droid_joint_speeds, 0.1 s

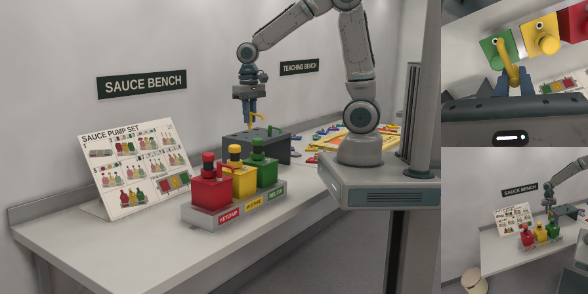R joints 21 5 11 121 1 56 44, 425 -60 295, -3 4 -100, 81 58 0, 16. Torso joints 569. Base. Camera 508 1374 564, 1 -97 -25, -100 -1 -1

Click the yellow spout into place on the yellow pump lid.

[-0.35, 0.16, 0.22, -0.08, 0.00, -0.04, 0.56, 1.00, 0.000, 0.000, 0.000, 0.00]
